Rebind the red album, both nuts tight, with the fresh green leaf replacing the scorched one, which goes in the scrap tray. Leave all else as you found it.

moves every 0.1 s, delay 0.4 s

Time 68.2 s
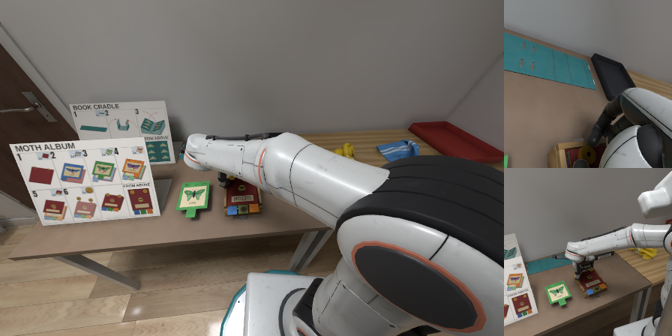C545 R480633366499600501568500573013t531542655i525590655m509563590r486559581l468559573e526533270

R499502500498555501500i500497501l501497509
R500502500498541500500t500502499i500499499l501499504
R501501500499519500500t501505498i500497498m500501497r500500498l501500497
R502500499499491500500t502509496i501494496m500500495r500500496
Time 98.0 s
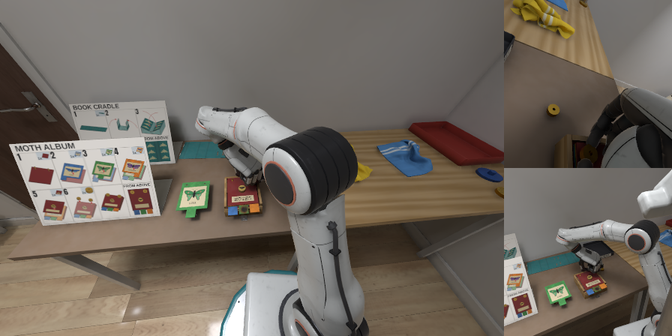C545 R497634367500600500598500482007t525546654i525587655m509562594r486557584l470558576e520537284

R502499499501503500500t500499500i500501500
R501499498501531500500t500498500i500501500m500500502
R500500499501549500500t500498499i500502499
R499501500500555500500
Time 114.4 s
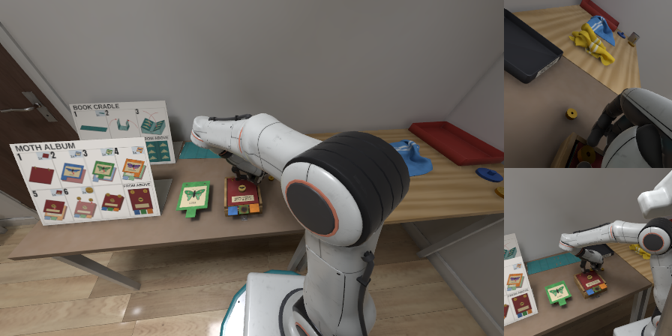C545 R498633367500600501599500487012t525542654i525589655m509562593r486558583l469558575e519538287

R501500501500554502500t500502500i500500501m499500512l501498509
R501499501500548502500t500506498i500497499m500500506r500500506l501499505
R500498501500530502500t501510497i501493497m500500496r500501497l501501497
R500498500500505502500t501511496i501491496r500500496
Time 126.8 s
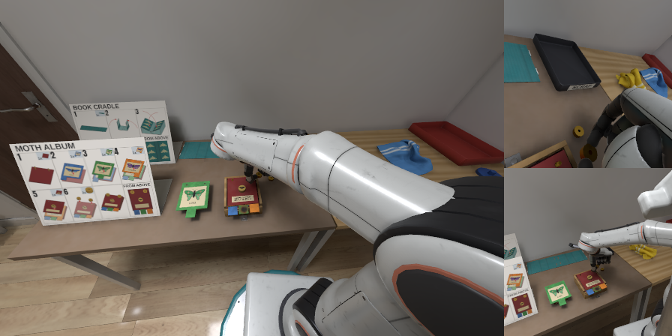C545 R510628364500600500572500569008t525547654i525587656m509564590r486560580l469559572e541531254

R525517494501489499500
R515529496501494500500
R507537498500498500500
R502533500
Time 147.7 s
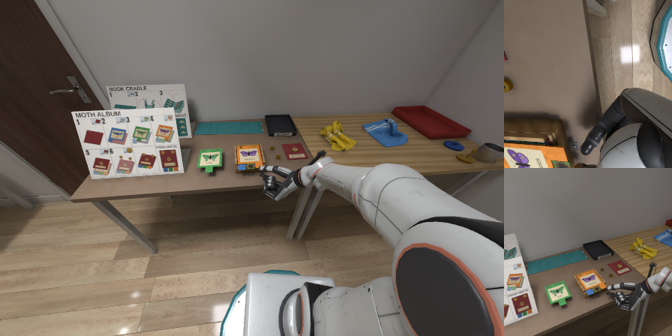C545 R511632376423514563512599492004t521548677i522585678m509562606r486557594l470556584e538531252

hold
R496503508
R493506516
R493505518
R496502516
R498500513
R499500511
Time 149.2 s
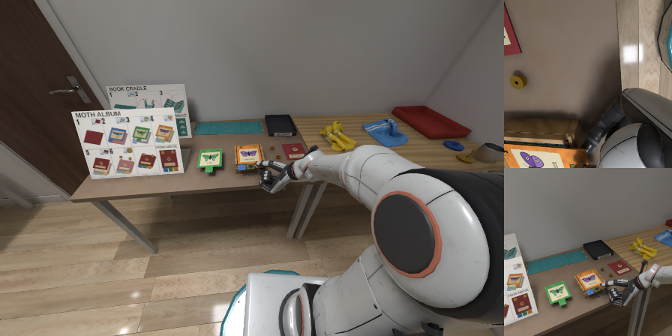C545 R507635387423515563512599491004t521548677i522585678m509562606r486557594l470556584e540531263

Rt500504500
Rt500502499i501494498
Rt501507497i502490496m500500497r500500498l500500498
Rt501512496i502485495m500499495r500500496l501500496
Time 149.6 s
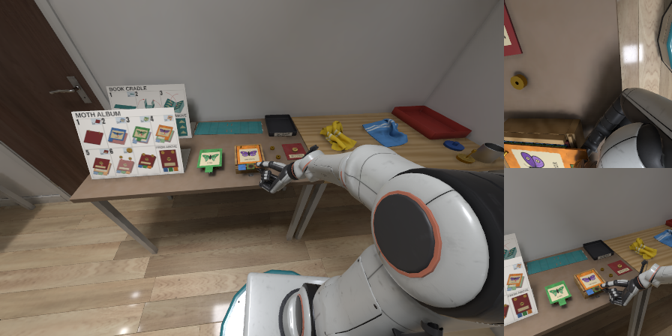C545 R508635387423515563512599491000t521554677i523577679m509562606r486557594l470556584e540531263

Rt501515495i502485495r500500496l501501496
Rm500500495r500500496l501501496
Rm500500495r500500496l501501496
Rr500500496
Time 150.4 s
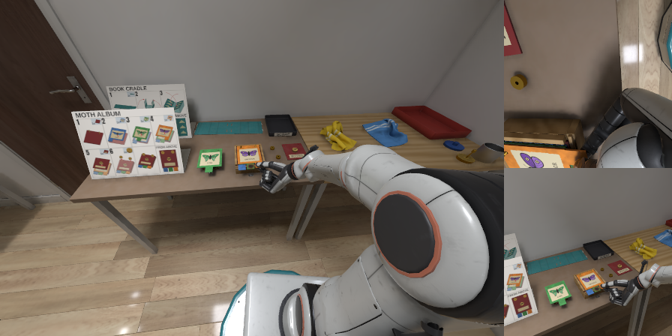C545 R508635387423515563512599491000t521555676i523574679m509561598r486557587l470557578e540531263

hold
R500499500501500501500m500501497r500502498l500501498
R500499499504500506500
R500498499508500510500m500502499r499502499
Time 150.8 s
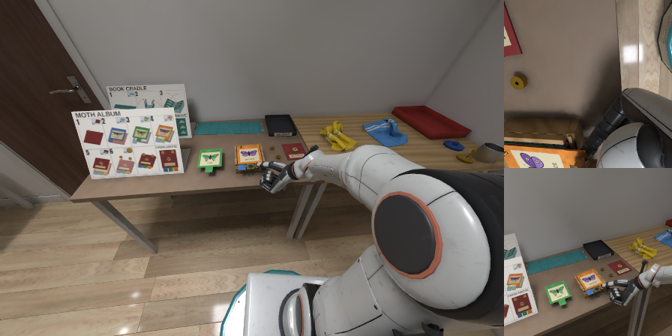C545 R508635387423515563512599491000t521555676i523574679m509561593r486557583l470558575e540531263

R501495499508500509500
R501491499506500506500
R501485499503500504500
R501481499
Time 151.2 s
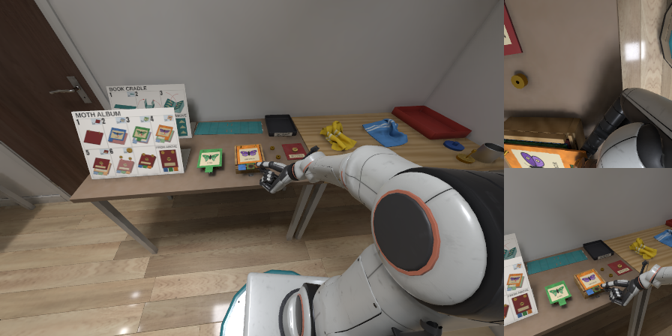C545 R507634387423508563506600495000t521555676i523574679m509562590r486559580l469559572e540531265

R500486500
hold
hold
hold
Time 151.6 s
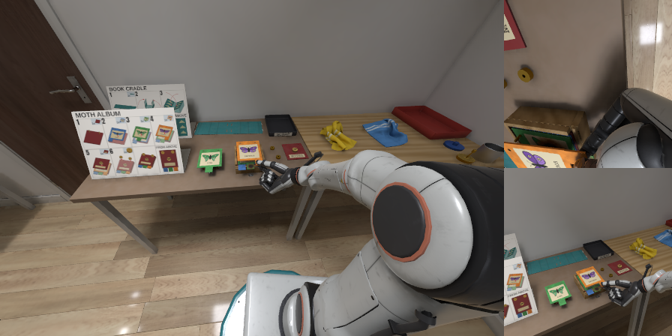C545 R508629387423497563498600502000t521555676i523574678m509564589r485560580l469559572e540531262

R511499495500500500500
R523500490499500499500
R534500485
R542500483498500499500
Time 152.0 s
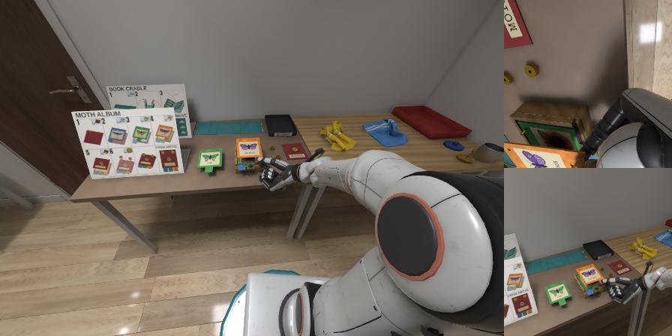C545 R507626387423497563498600502000t521555676i523573678m509564589r485560580l469559572e540531262

R546500481498499499500
R546500481498499499500
R545501482498500499500
R545503482498500499500
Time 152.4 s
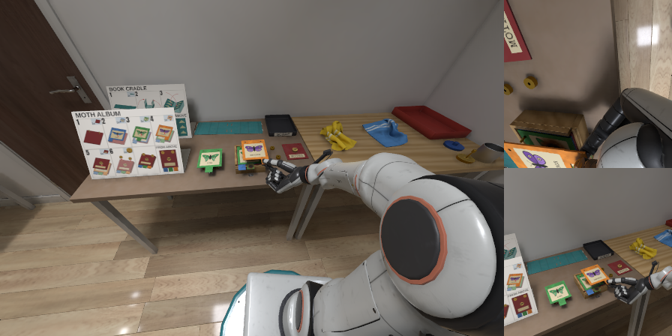C545 R519627382423499564499600501000t521555676i523573678m509564589r485560580l469559572e540531259

R540513484498499500500
R532525487498499500500
R518534494
R506537498
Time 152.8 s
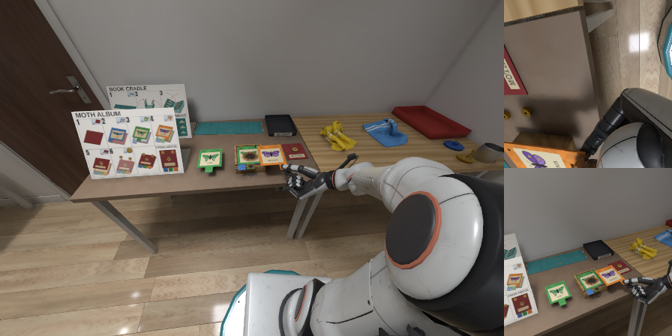C545 R538627374423503563501600497000t521555676i523573678m509564589r485560580l469559572e541531260

R501531500
R500521499
R500514499
R500509499t502511497i502490497r500501499
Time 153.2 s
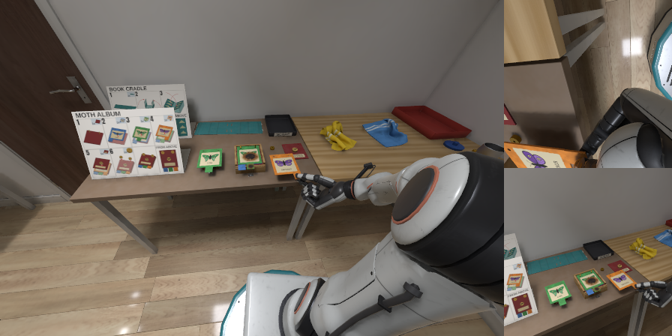C545 R550639369422504562501600495000t521555676i523573678m509564589r485560580l469559572e550532270

R500504500t501504499i501497499
Rt500499500i500501500r500499500
Rr500499500
Rt500499499i499503500
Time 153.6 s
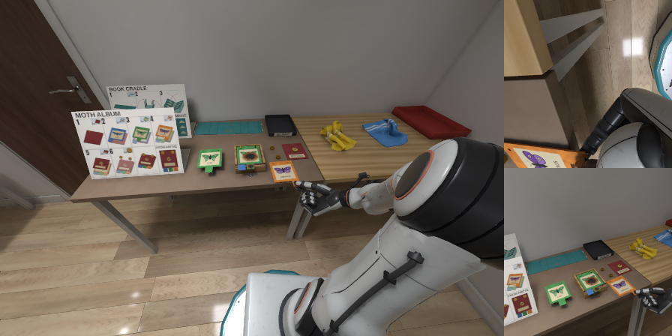C545 R550647369422503562501600495000t521555676i523574679m509564589r485560580l469559572e554534275

Rt500499499i499505500
Rt500496499i498515502m500499502r500500502l500499502
Rt500494500i498520500m500499508r500499502
Ri498519499m500499508r500498508l501497507
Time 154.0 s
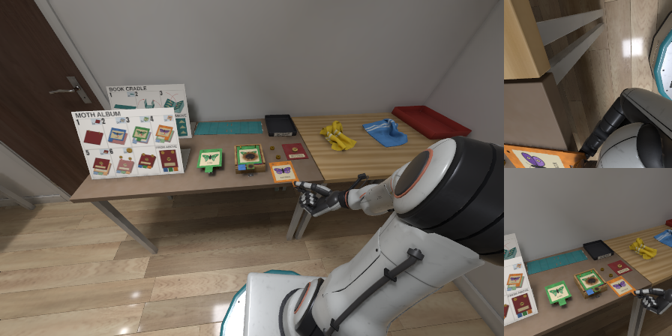C545 R550648369422504562501600495000t521551677i524572678m509564589r486560580l469559572e554534275

Rt500499500i499506498m500501507r500499506l501498505
Rt500503500i500498500m499501505r500499505l502497505
Rt500503500i500495500m499500503r500500503l501498504
Rm500500503r500500503
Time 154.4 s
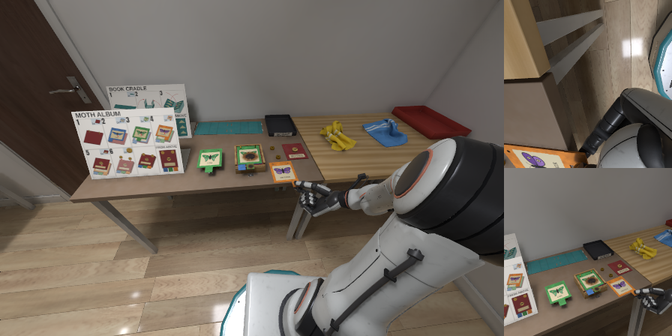C545 R550648369422504562501600495006t521546676i522585680m509562595r486559582l469558574e554534275

Rm500500503r500500503l500500503
Rm500500503r500500503
Rr500500503l500501502
Rm500499502
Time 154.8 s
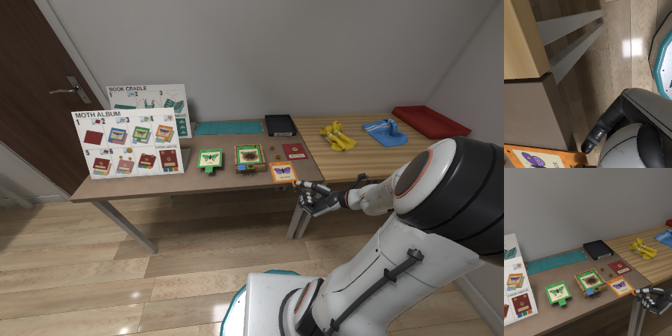C545 R550648369422504562501600495005t521548677i522586678m509563601r486557589l470554581e554534275

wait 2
R500500493
R501500486
R502498483
R502494484500500499500
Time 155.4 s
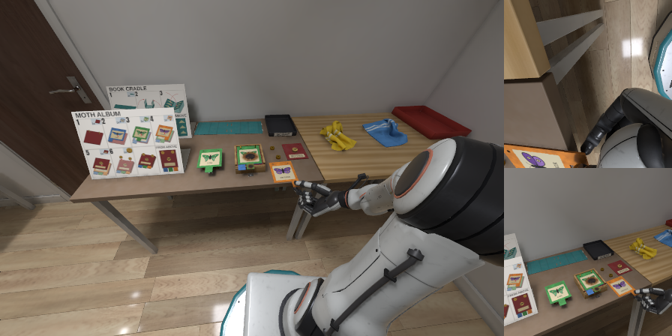C545 R550648369422504562501600495004t521548677i522585678m509562605r486558593l469555584e554534275

R500479488499500495500
R495465493497500492500
R480465501498500493500
R465475508499499496500
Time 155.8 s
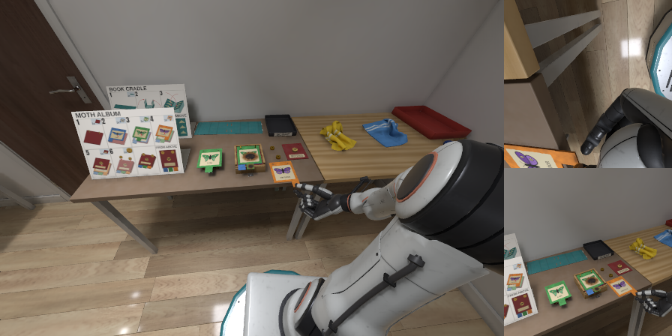C545 R550648364422504563501600495004t521548677i522585678m509562605r486558594l469555584e551533270

R456487513
R453495514
R453498514
R453497514
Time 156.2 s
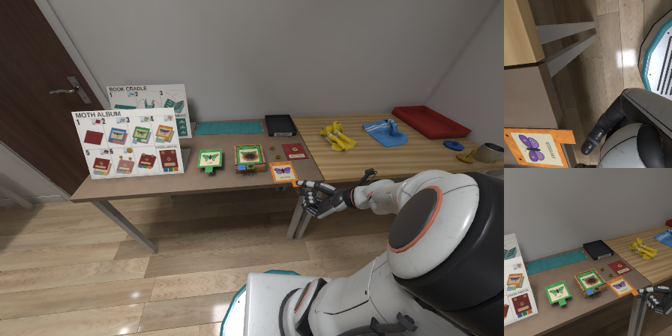C544 R545636362424514563511599492004t521548677i522585678m509562605r486558594l469555584e537531254

R452498514
R452499514
R457498513
R462498511
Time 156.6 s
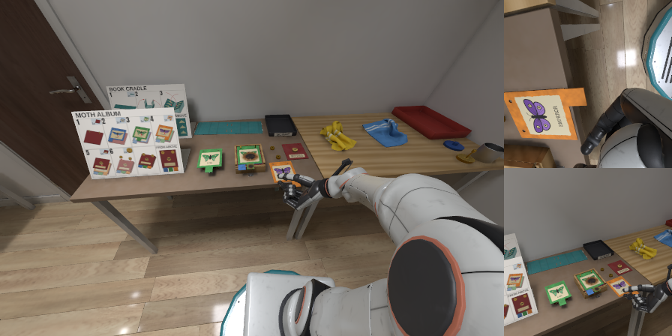C545 R525634368423514562512599492004t521548677i522585678m509562605r486558594l469555584e536531249

R473498508
R483499504
R493499502
hold
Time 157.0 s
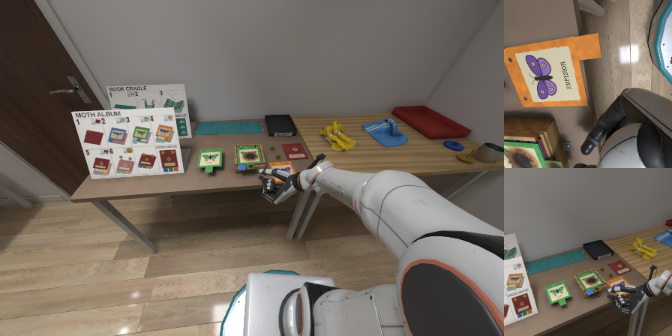C545 R505633374423514562512599492004t521548677i522585678m509562605r486558594l469555584e539531250

hold
R500500499
R500500501
R499503507500501500500
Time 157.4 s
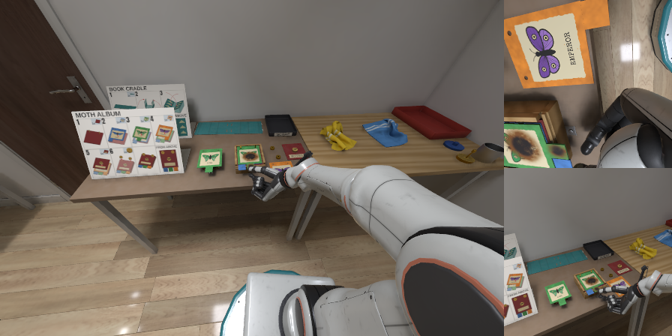C545 R499633376423514562512599492004t521548677i522585678m509562605r486558594l469555584e539531251

R499505513500502500500
R499504515
R499502514
R499501512
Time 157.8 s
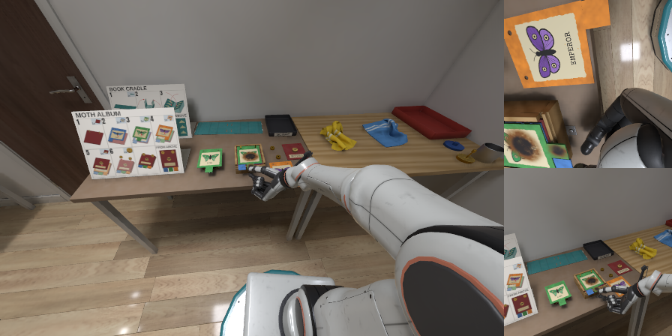C545 R499633377423514563512599491004t521548677i522585678m509562605r486558594l469555584e539531253

R500500510
R500500505
hold
hold
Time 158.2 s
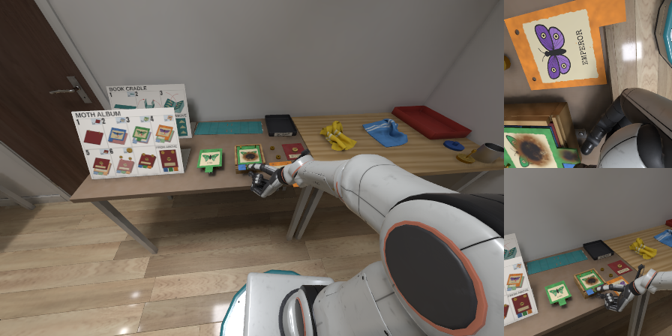C545 R498635383424514564511599491004t521548677i522585678m509562605r486558594l469555584e539531259

Rt500503500i500498500
Rt500505500i500496500
Rt500505500
Rt500505500i501495500
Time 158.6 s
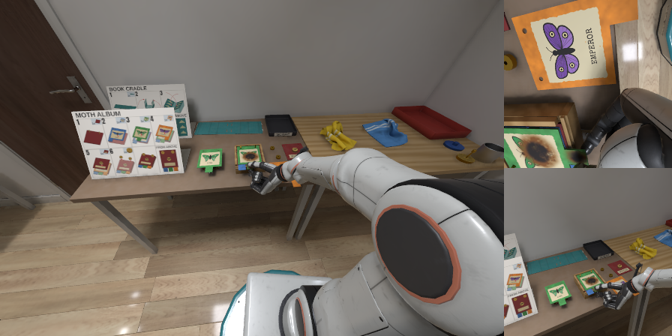C545 R498635385424515564512599491004t521548677i522585678m509562605r486558594l469555584e539531261

Rt500504500i501496500
Rt500504500i501495500
Rt500504500i500495500
Rt500501500i500499500
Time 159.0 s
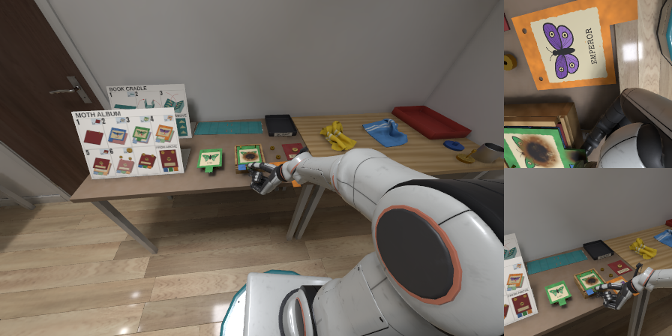C545 R498635385424515564512599491000t522553677i523581678m509562605r486558594l469555584e539531261

Rt500505498i500495498m500500499r500500499l501500499
Rt501511496i502490496m500500496r500500496l501501496
Rt501514495i502487495m500500495
Rm500500495r500500496l501501496
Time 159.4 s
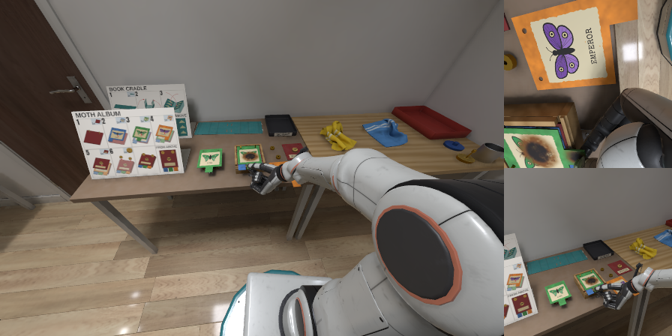C545 R498635385424515564512599491000t521556677i523577679m509561605r486558594l469555584e539531261

Rm500500495r500500496l501501496
Rm500500496r500500496
Ri502487496m500500496r500501496l500501497
R500499500501500501500m500500496r500501496l500501497
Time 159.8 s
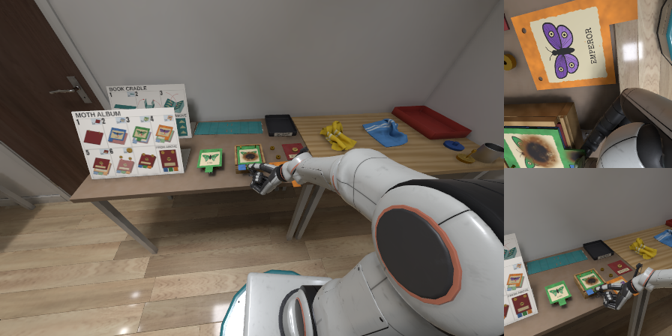C545 R498635385424515564512599491000t522557676i523576678m509562600r486558589l470556580e539531261

R500499500504500506500
R501498500508500510500m500500496r499501496l500501497
R502495500508500509500
R502491499506500506500i502488495m500501497r499501497l500501498
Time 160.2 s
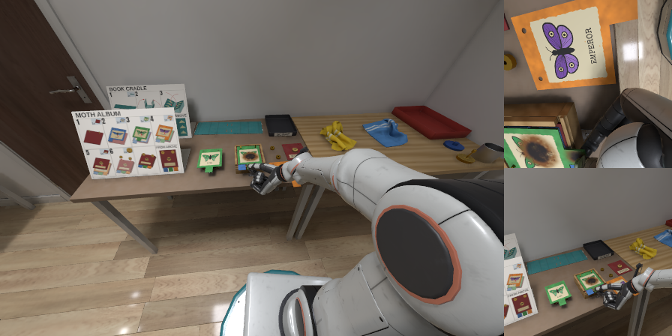C545 R498635385424514564511599492000t522557676i523576678m509562594r486558584l470558576e539531261

R501485499504500503500
R500481499m500502498r500502499
R500486499
hold
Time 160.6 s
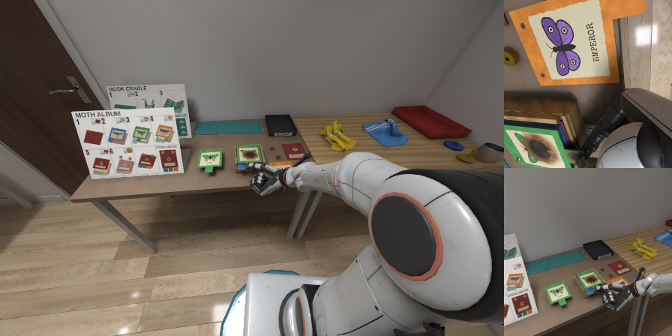C545 R498632385423498564499600501000t522557676i523576678m509562591r486559580l469559573e540531263

R500499500
hold
R501497500
R502487501
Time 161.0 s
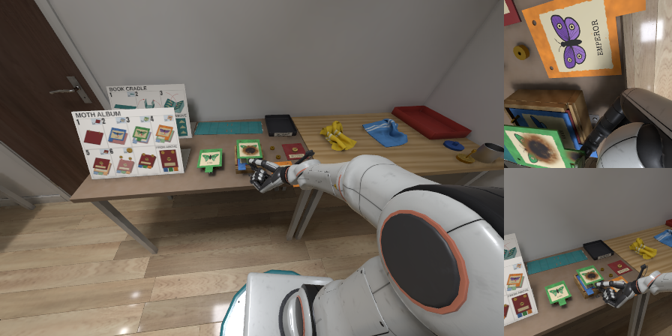C545 R498627385424497564498600503000t522557676i523576678m509564589r486561580l469559572e539531259

R504476504
R511471516498500500500
R519474530496500499500
R526484540496500499500
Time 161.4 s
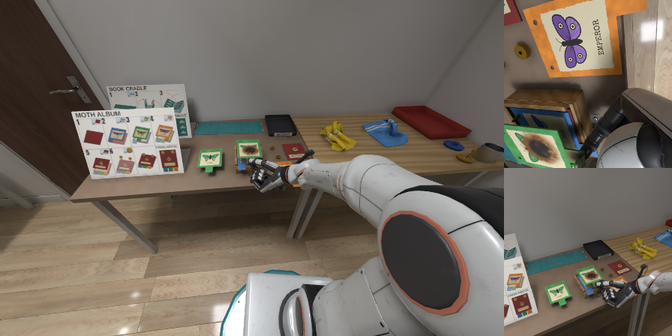C545 R498625385423497564498600503000t522557676i523576678m509564589r486561580l469559572e539531258

R529495544496500499500
R530500545496500499500
R530500545496501499500
R529500545497501499500
